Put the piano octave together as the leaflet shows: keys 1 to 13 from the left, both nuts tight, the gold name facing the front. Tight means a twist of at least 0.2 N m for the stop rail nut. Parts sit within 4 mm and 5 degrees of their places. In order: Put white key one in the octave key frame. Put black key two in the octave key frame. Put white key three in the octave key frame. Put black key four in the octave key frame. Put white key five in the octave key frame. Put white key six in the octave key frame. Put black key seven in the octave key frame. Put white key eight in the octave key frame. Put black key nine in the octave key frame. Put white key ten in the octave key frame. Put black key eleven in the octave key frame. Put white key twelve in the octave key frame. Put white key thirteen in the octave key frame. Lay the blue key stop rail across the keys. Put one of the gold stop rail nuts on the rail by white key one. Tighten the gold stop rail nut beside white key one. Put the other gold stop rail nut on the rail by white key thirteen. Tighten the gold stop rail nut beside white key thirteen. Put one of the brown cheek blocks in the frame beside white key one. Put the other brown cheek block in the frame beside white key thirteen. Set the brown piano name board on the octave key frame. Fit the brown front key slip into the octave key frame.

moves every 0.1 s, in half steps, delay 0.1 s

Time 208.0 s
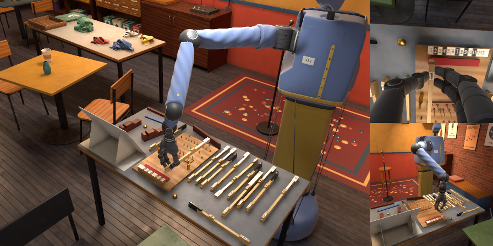C533 R486795597499600504424497564006t500485675i515514677m485514678e514646680

hold
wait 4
R501502498
R501510496e501530490
R501516496e499538492
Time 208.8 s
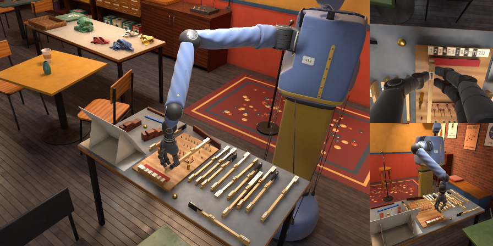C533 R486795597499600504424497564006t500485675i515514677m485514678e514647680

R503520500e501536490
R503518500e501532490
R504518501e502534491
R502518501e504536493
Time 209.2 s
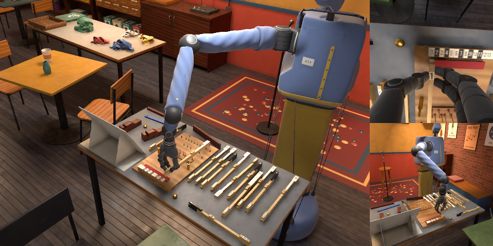C533 R486801596499600504424497564006t500485675i515514677m485514678e514653680

R502518501e505532491
R503518503
R503514500
hold
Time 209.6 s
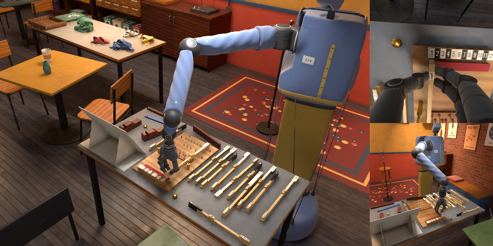C533 R485805596499600504424497565006t500485675i515514677m485514678e514658680

hold
R503494503
hold
Rt500515494i500487495m500485494
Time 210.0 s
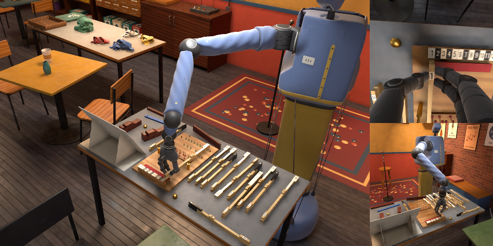C533 R486806596499600504424497565006t500485675i515514677m485514678e514658680

Rt500505498i500495498m500495498
Rt500499500i500501500m500501500
Rt500498500i500502500m500502500
Rt500498500i500503500m500503500
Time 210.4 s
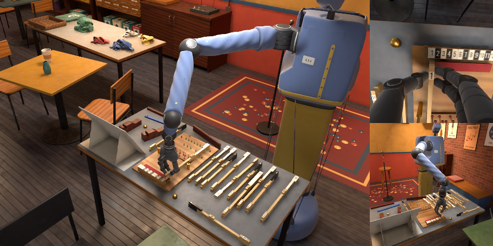C533 R486806596499600504424497564010t500483676i515515677m485516678e514658679

Rt500498500i500503500m500503500
hold
Rt500498500i500502500m500502500
Rt500498500i500502500
Rt500498500m500501500
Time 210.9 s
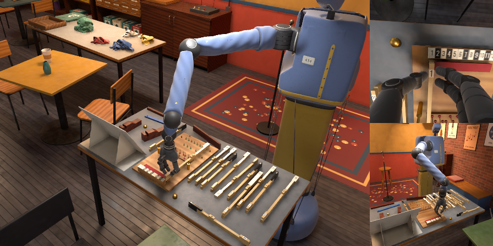C533 R486806596499600505424497564017t500480676i515519677m485519678e514658679

Rm500501500
Rt500499500
hold
R503494500t500498500i500502500m500501500
R503482500
R502466504m500501500
R500446518
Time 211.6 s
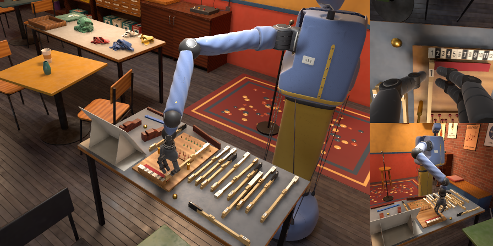C533 R486804596499600505424497564021t500477676i515521678m485521678e514658680

R495438536497500500500
R491456569
R486478599
R481490616
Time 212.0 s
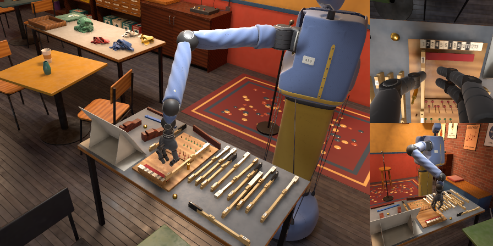C533 R484794607499600503424497565022t500477676i515522678m485521678e511652692

R480494620498500499500
R482496622
R482494622e496498605
R480494620498498499500e502504608
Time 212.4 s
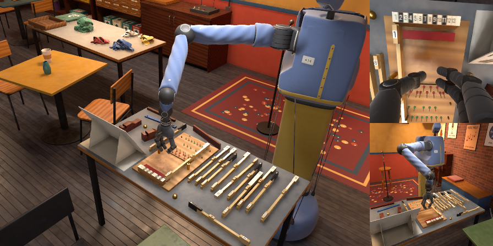C533 R479794634499600502424498564022t500477676i515522678m485521678e508651718

R482494619e507524614
R482496625e512524611
R480494623500500500500
R480494618
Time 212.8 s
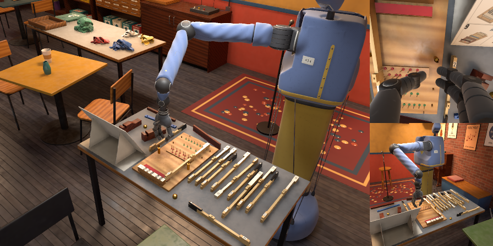C533 R475793661500600501423499564022t500477676i515522678m485521678e510653745

R482502612500500500500
R489522586
R494542556500500500500
R496544526
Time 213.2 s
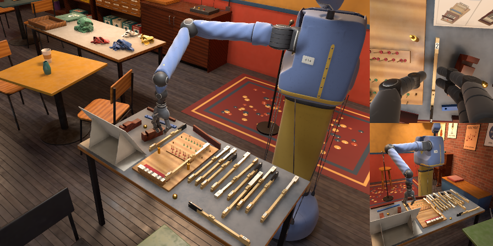C533 R471797683500600500423500564022t500477676i515522678m485521678e515656765

R501534508
R503516500
hold
hold
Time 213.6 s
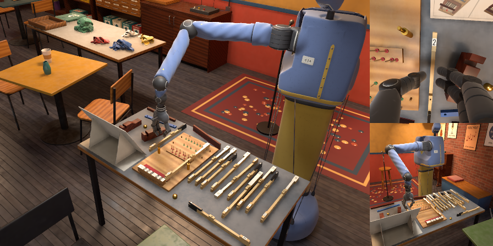C533 R470804685500600501423500564022t500477676i515522678m485521678e515657764

hold
hold
hold
hold
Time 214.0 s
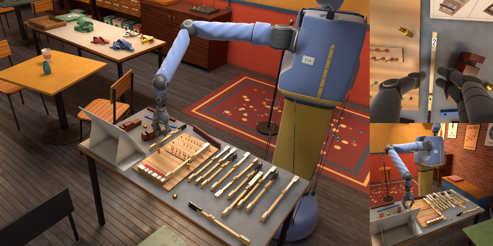C533 R470803685500600500423500564022t500477676i515522678m485521678e515657765

R503496500
hold
hold
R503496500
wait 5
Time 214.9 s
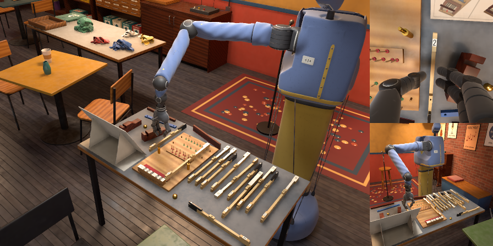C533 R470803684500600500423500564022t500477676i515522678m485521678e515657764

R503496503
hold
R503496503
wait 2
R502504501
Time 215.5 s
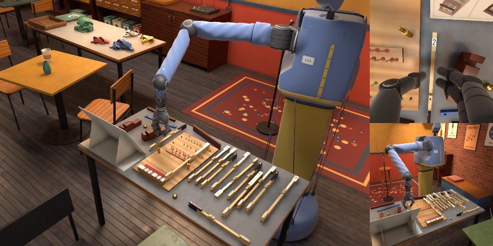C533 R470803685500600500423500564022t500477676i515522678m485521678e515657765

R500514500
R499528502
R499538504
R500540503
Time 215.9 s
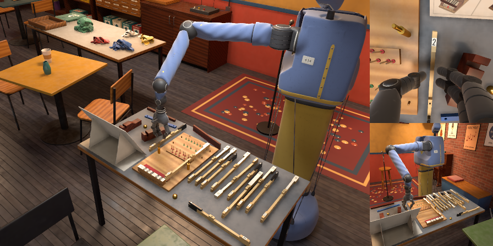C533 R470809685500600501423500564022t500477676i515522678m485521678e514658762

R503538500
R504528501497500500500
R503518503
R503506500
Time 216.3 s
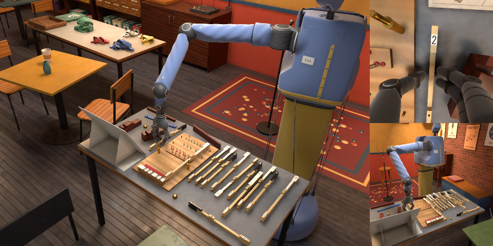C533 R470817685500600500423500564022t500477676i515522678m485521678e513660758

hold
hold
Rt500503500i500497500m500496500
Rt500504500i500496500m500495500
Rm500495500
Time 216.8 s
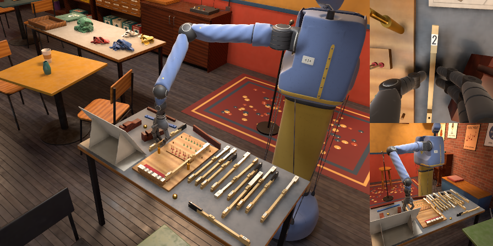C533 R470818685500600500423500564021t500478676i515521678m485521678e513660757

Rt500504500i500496500m500495500
Rt500504501i500496501m500495500
Rt500504501i500496501m500495500
Rt500499500i500495500m500500499
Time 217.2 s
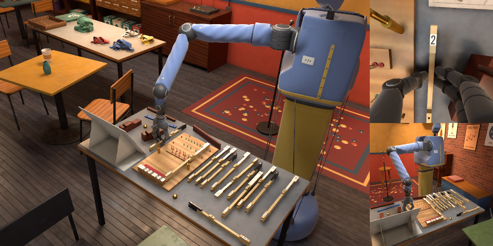C533 R470818685500600500423500564011t500482677i515516678m485515678e513660757

Ri500494499m500500499
Rt500511496i500494497m500492497
Rt500521492i500489495m500485495
Rt500527487i500484492m500481492
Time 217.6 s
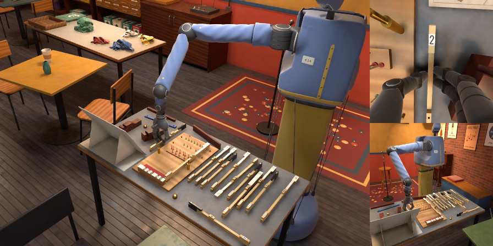C533 R470818685500600500423500564009t500482677i515513678m485514678e513660757

Rt500525488i500482492m500480492
Rt500524488m500480491
hold
hold
R502482501
